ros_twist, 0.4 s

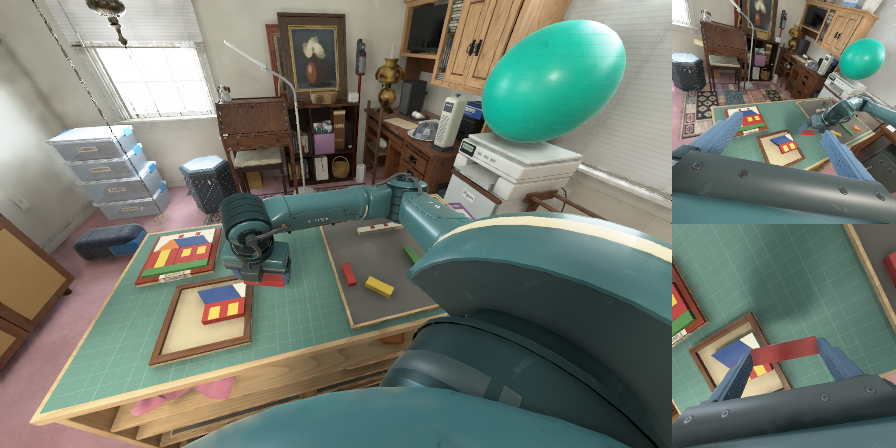R 429 -157 958, 27 -8 -96, -69 -71 -13, 88. L 466 191 1246, 42 -85 -33, -88 -46 7, 110. Base. Head -43 39. Camera 92 -59 1360, 57 -53 -63, -68 -73 0

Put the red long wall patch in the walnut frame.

right_twist: {linear: {x: 0.010, y: 0.214, z: -0.036}, angular: {x: -0.35, y: -0.01, z: 0.46}}
right_gripper: {position: 0.078}
left_twist: {linear: {x: 0.000, y: 0.000, z: 0.000}, angular: {x: 0.00, y: 0.00, z: 0.00}}
left_gripper: {position: 0.110}
cmd_vel: {linear: {x: 0.000, y: 0.000}, angular: {z: 0.000}}
head: {pan: 0.00, tilt: 0.00}
